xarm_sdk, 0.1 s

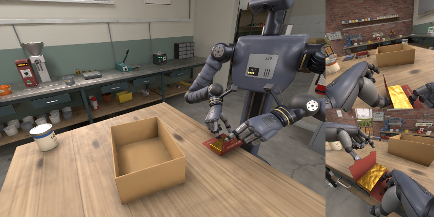R 440 -25 13, 8 57 -82, 99 -12 1, 52, tips 15 2 124, 16 94 125, 6 43 74, -10 41 66, -22 39 59. L 545 42 92, 13 -57 -81, -93 22 -30, 52, tips 15 -1 124, 15 -92 126, 6 -44 74, -10 -41 66, -22 -39 60. Base. Camera 1029 146 435, -66 -60 -45, -65 75 -5
right.set_servo_cartesian([440.2, -25.5, 13.1, 179.1, -35.2, 83.7])
right.set_gripper_position(462)
right.move_thumb(15.0, 1.6, 124.3)
right.move_index(15.7, 94.1, 125.0)
right.move_middle(6.4, 43.5, 74.0)
right.move_ring(-9.8, 40.6, 65.8)
right.move_little(-21.5, 39.1, 59.4)
left.set_servo_cartesian([545.2, 42.5, 91.6, -159.9, -30.1, -113.4])
left.set_gripper_position(459)
left.move_thumb(14.7, -1.1, 124.2)
left.move_index(15.1, -92.3, 125.5)
left.move_middle(6.0, -43.5, 74.3)
left.move_ring(-10.1, -40.7, 66.0)
left.move_little(-21.7, -38.9, 59.9)
base.move(0.0, 0.0, 0.0)

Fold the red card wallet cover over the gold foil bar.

right.set_servo_cartesian([439.3, -25.3, 8.2, 180.5, -34.9, 82.9])
right.set_gripper_position(447)
right.move_thumb(15.0, 1.4, 124.3)
right.move_index(13.8, 89.5, 125.1)
right.move_middle(6.4, 43.7, 73.3)
right.move_ring(-9.8, 40.6, 65.0)
right.move_little(-21.3, 39.0, 59.4)
left.set_servo_cartesian([540.8, 22.5, 88.2, -164.7, -32.0, -111.5])
left.set_gripper_position(454)
left.move_thumb(16.5, -1.8, 124.2)
left.move_index(15.1, -92.5, 125.5)
left.move_middle(6.0, -43.3, 74.4)
left.move_little(-21.5, -38.9, 60.0)
